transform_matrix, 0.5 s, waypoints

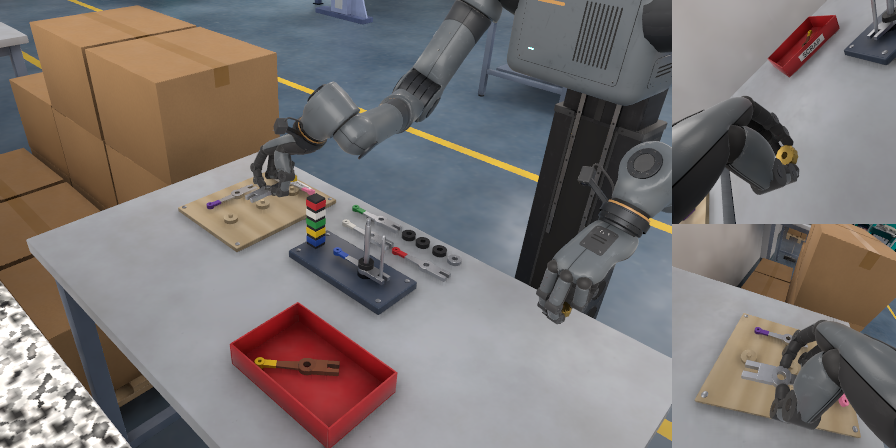R 636 -255 74, 32 4 -95, -7 -100 -7, 10, tips 17 27 108, 25 63 109, 6 44 65, -13 41 58. L 475 279 76, 1 0 -100, -100 4 -1, 21, tips 17 -27 123, 25 -65 125, 6 -64 125, -14 -42 56. Base. Camera 1130 561 619, -53 -65 -55, -78 62 2
right matrix: 0.945 -0.070 0.320 0.636 -0.087 -0.995 0.040 -0.255 0.316 -0.066 -0.947 0.074; gripper: 0.010; thumb: 0.017 0.027 0.108; index: 0.025 0.063 0.109; middle: 0.006 0.044 0.065; ring: -0.013 0.041 0.058
left matrix: -0.043 -0.999 0.008 0.475 -0.999 0.043 -0.004 0.279 0.004 -0.008 -1.000 0.076; gripper: 0.021; thumb: 0.017 -0.027 0.123; index: 0.025 -0.065 0.125; middle: 0.006 -0.064 0.125; ring: -0.014 -0.042 0.056
base: 0.000 0.000 0.000

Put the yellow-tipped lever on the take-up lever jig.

right matrix: 0.945 0.124 0.304 0.631 0.098 -0.990 0.097 -0.221 0.313 -0.062 -0.948 0.138; gripper: 0.000; thumb: 0.018 0.030 0.107; index: 0.025 0.058 0.107; middle: 0.006 0.045 0.063; ring: -0.013 0.043 0.056
left gripper: 0.006; thumb: 0.018 -0.043 0.119; index: 0.025 -0.057 0.123; middle: 0.005 -0.056 0.122; ring: -0.013 -0.042 0.056
